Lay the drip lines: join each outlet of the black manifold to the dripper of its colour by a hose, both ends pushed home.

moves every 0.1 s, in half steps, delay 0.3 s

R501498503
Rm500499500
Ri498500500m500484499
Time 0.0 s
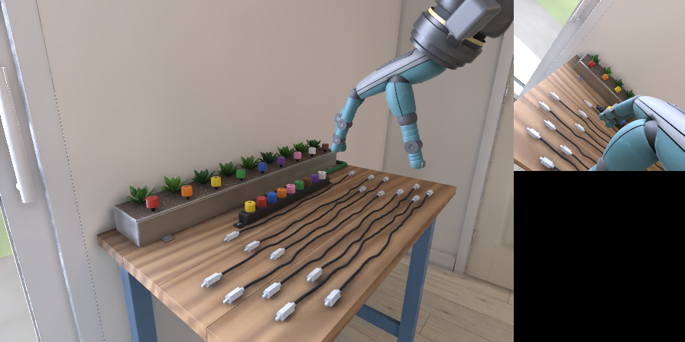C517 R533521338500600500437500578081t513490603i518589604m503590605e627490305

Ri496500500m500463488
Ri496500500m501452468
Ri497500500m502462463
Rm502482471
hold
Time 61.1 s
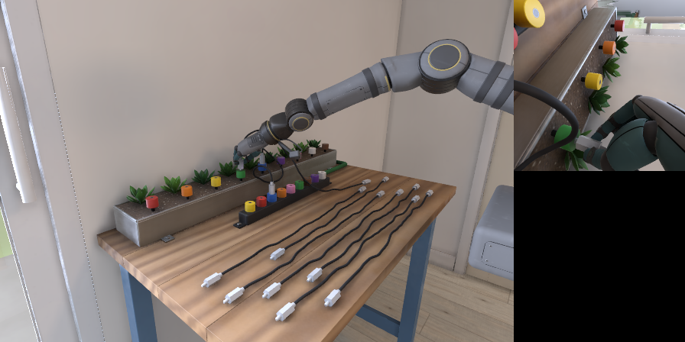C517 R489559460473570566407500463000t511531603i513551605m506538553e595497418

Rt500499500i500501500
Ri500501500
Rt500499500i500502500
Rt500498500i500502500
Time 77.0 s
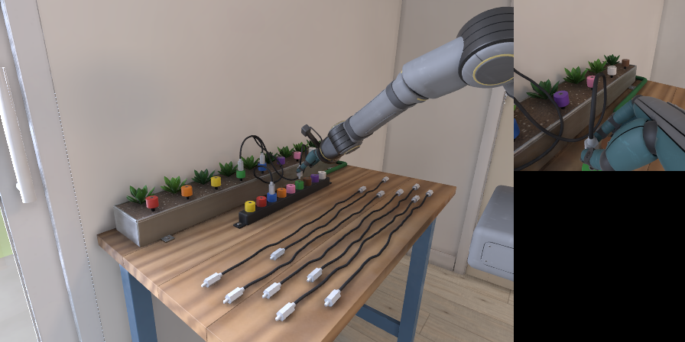C517 R532566465438571534548500588003t514530604i513551605m506538552e585492370

R499510502503500499500
R499512502
R499512502
R501508503e494516492
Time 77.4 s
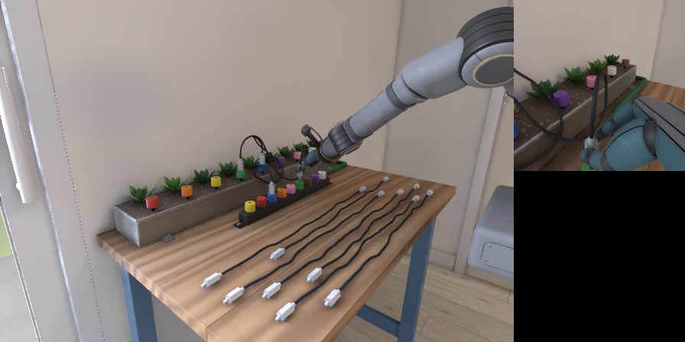C517 R532567465438571534548500588003t514530604i513551605m506538552e585492370

R502508501e494516492
R500508500e494514492
R500508500e496512494
R500506500e497508497
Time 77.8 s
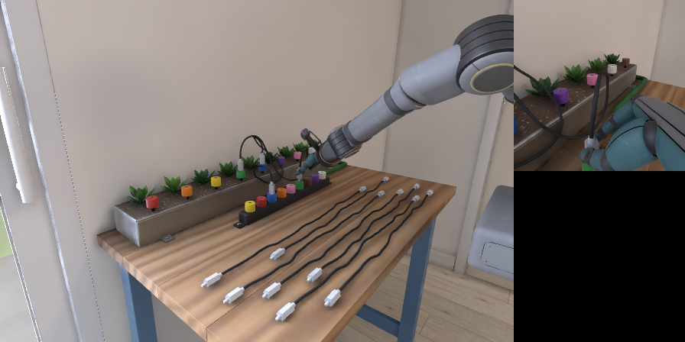C517 R532568465438571535548499588003t514530604i513551605m506538552e584495369

Rt499512496i502487496e499506497
Rt498514495i502485495
Rt499517494i503483494
Rt499519492i503481492
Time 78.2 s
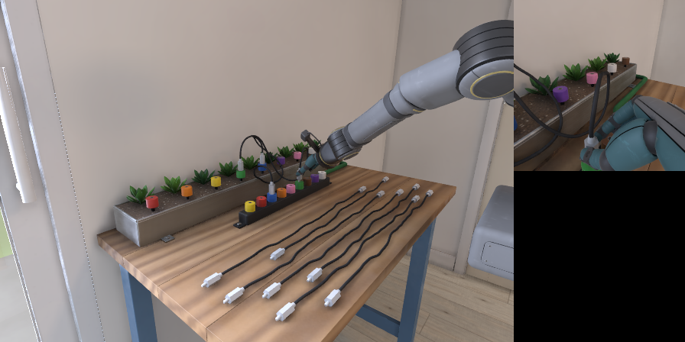C517 R532569465438571535548499588003t515530604i513551605m506538552e583496368

Rt500521491i504479491
R499504502t500526487i505473487m500500501
R498506499t502531483i507468482
R498508499t502532482i507467481
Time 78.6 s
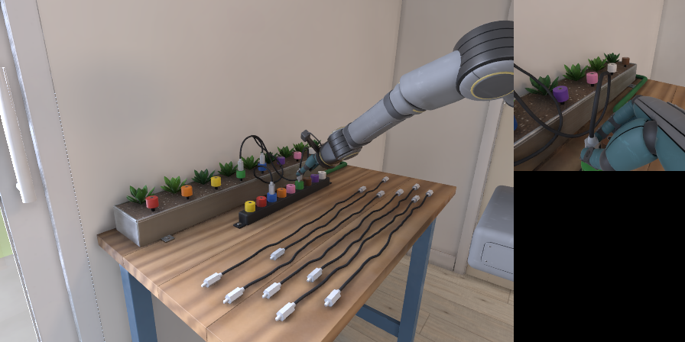C517 R532569465438571535548499588002t514530604i513551605m506538552e583496368

R496512499
R496514499
R496516499
R495518496e494518494
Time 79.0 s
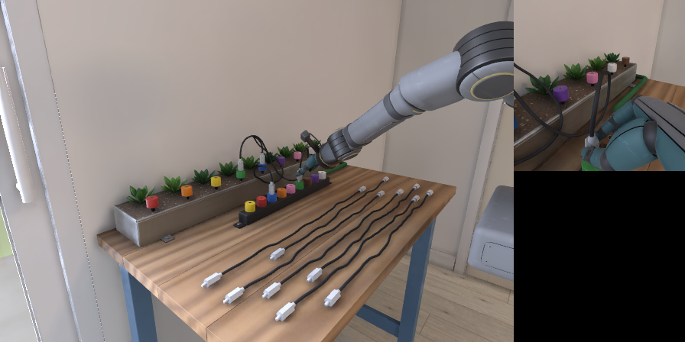C517 R532569465438571535548499588001t514531604i513551605m506538553e583497368

R495518496e494518494
R495518496e494518494
R495518496
hold
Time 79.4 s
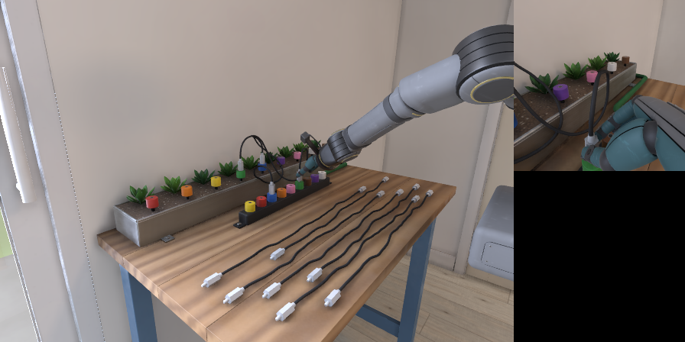C517 R532570465438570535549498587000t515532604i513551605m506538553e583498367

hold
R494516498
hold
hold
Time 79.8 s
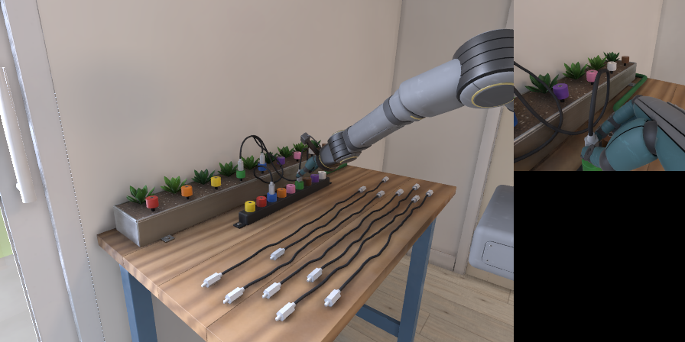C517 R532570464438570536549498587000t515532604i514551605m506538553e582499366

R497508501
R501502503t502524488i505473487
R501500503t500509497i501490497
Rt500499500i500501500
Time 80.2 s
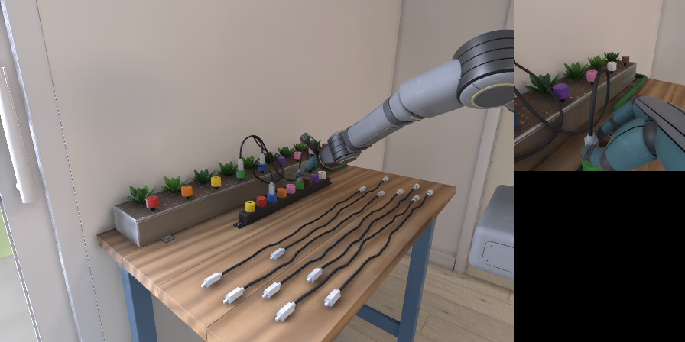C517 R532570464438570536548498587000t515532604i514551605m506538553e582499366

Rt500499500
Rt500499500i500502500
Rt500498500i500501500
Rt500496500i500503500
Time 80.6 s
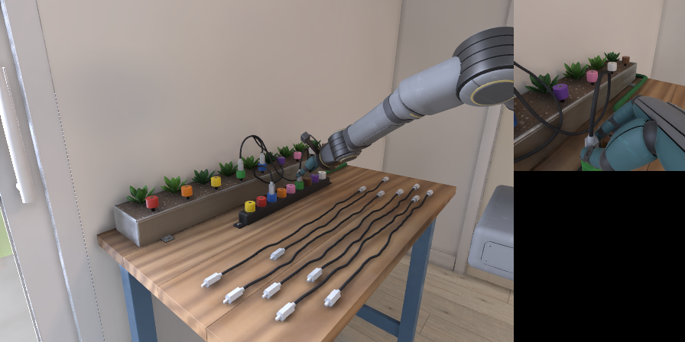C517 R532570465438571535548499588004t515530604i513554606m506538553e583498366

hold
Rt500498500
hold
R501498503t499498500i500499500m500499502
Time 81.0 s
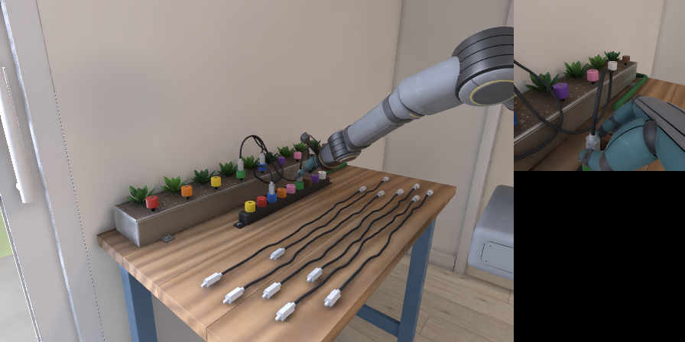C517 R532570465438571535548499588008t515527604i513556606m506538553e583498366

R501490503m500499505
R501482503503500499500
R503476503505500498500t499498500m500500505
R503474503508500496500m500500502
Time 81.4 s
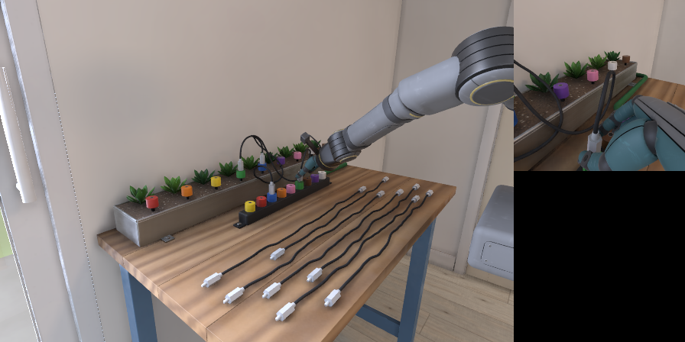C517 R532570465438571535548499588009t514525604i513557606m506537555e583498367

Rm500500502
hold
R501496503m500500502
hold
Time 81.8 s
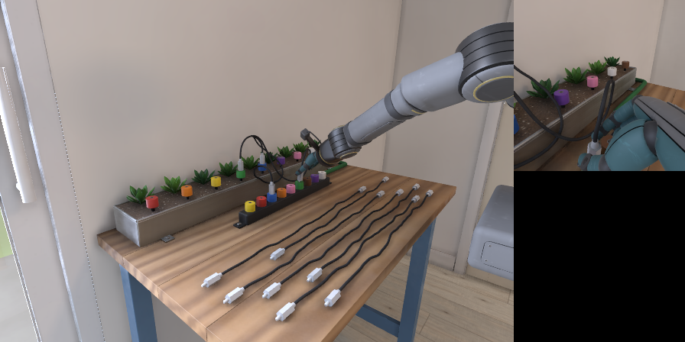C517 R532567465440571537548496588011t514524604i513556606m506537559e584497365

hold
R505500504t499500501m499500501
R509502505t499501501i500496500m499500502
R511502506t499504501i500494500
Rt500505500i500494500m500500501
Rt500506500i500493500
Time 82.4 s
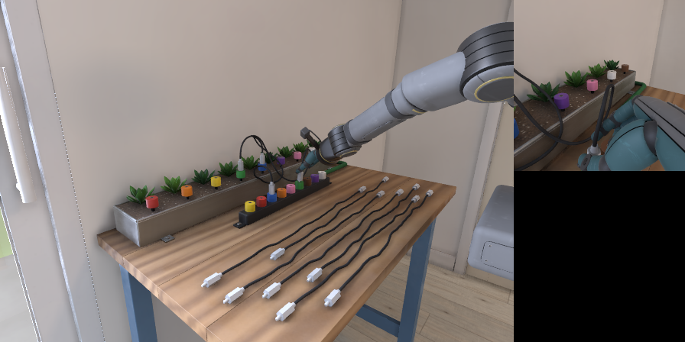C517 R532566465440571537548495588011t513523604i513556606m506537561e584497365

Rt500506500i500493500
Rt500506500i501493500
Rt500504499i501495498
Rt501509496i502490495m500500498
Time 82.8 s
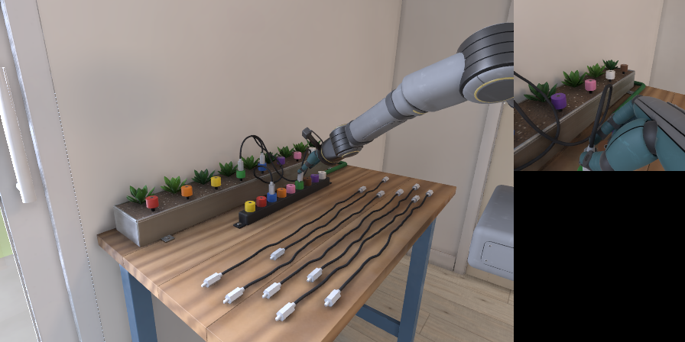C517 R533566466440571537548495588003t513528605i513549606m505537563e583497365

Rt501515494i503485493m500500497
Rt501518493i503481493
Rm500500497
R497500501m500500497
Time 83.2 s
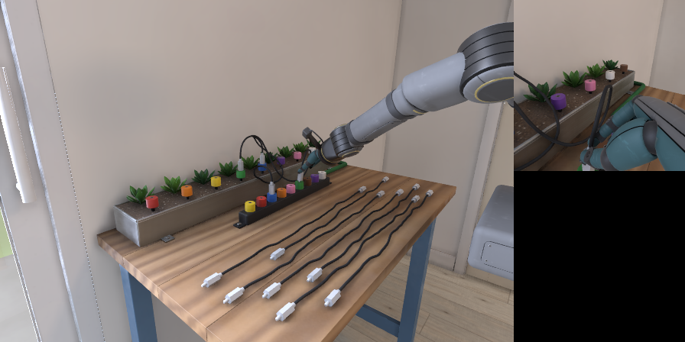C517 R533566466440571537548495588000t514530605i514546605m505537562e583497365

R494500500t501518493i502483492
R492504497m500500497
R494508498
R496512499m500500498
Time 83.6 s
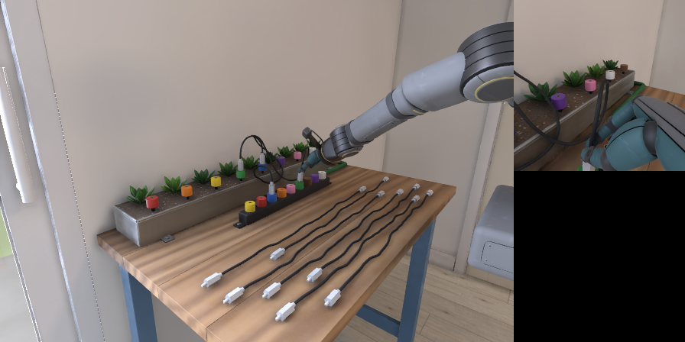C517 R533566466440571537548495588000t514531604i515544606m505537558e584497365

R496516499m500500498
R496520501
R496524501
R496526501m500501498
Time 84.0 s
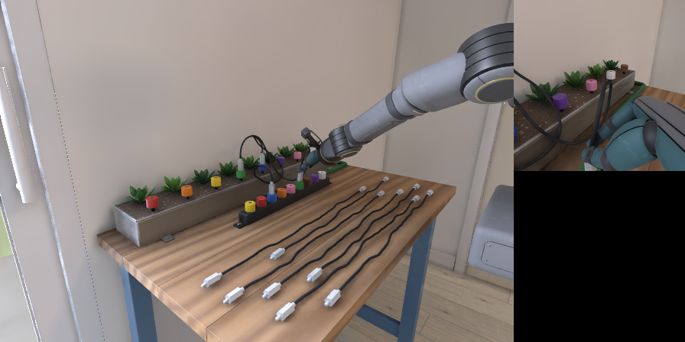C517 R532566465440570537548495587000t513531604i514544605m505537555e583498365

R496530501
R494532500
R494532500
hold
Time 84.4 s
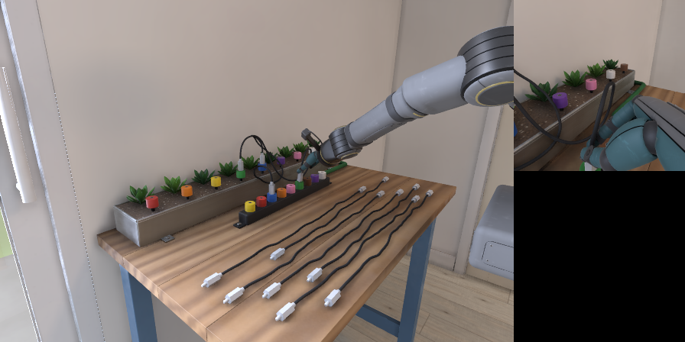C517 R533567465439570538549495587000t515531604i514544605m505538553e583499365

hold
hold
R499512502
R502500507
